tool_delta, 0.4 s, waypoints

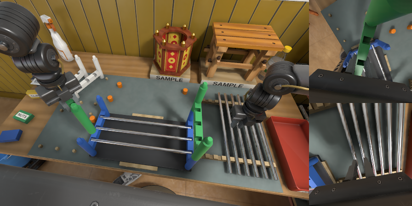R 367 600 308, 1 100 0, 99 -1 -13, 20. L -298 449 309, -1 100 -1, 72 1 70, 24. Base. Head 9 54. Camera 716, 0 81 58, 100 0 0

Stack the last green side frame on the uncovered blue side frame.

R500500500 L481517488499499576476
